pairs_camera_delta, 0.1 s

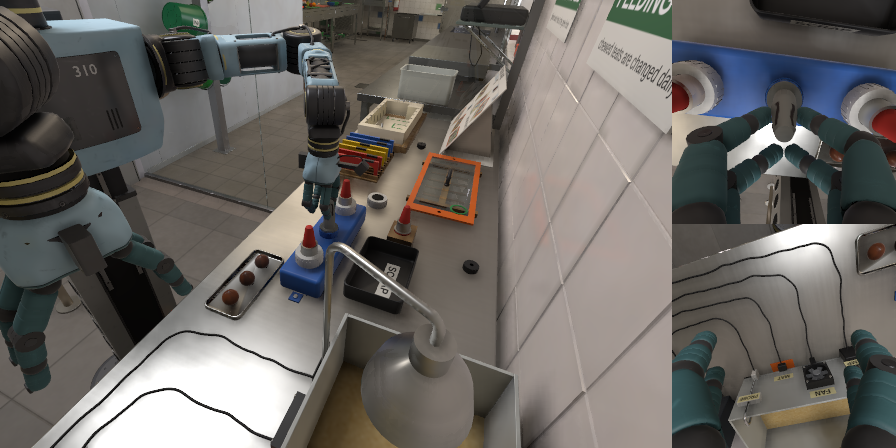R -220 88 320, -5 80 60, 61 -45 65, 112, tips 19 -66 131, 19 66 131, -19 66 131, -19 -66 131. L -32 -34 715, -5 80 60, -27 57 -78, 17, tips 19 17 130, 19 -16 131, -19 -8 127, -19 8 127. Camera 515, 5 -80 -60

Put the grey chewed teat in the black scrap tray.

R: position x=+0 y=+0 z=+0 rotation rx=+0.0 ry=+0.1 rz=+0.0 | L: position x=+0 y=-6 z=-4 rotation rx=+0.0 ry=-0.1 rz=-0.1 grip=-16 thumb thumb_x=+0 thumb_y=-9 thumb_z=-2 index index_x=+0 index_y=+13 index_z=-4 middle middle_x=+0 middle_y=+3 middle_z=-1 ring ring_x=+0 ring_y=-3 ring_z=-1
